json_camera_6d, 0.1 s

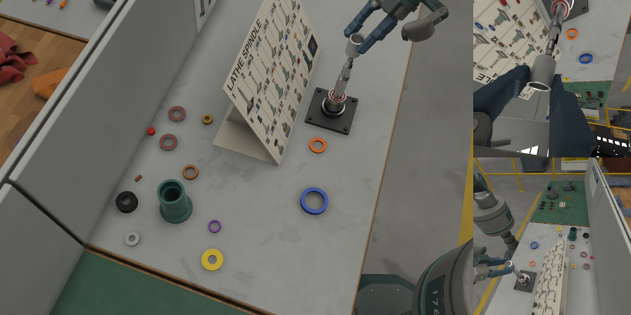R 309 -275 1049, -57 64 51, 49 77 -41, 39. Base. Camera 1116, 1 -46 -89
{"arm": {"position": [0.309, -0.275, 1.049], "rotation": [0.657, -0.021, 0.754, 0.494, 0.767, -0.409], "gripper": 0.039}, "base": [0.000, 0.000, 0.000]}

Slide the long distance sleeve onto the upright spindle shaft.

{"arm": {"position": [0.309, -0.274, 1.050], "rotation": [0.656, -0.022, 0.754, 0.495, 0.767, -0.408], "gripper": 0.031}, "base": [0.000, 0.000, 0.000]}
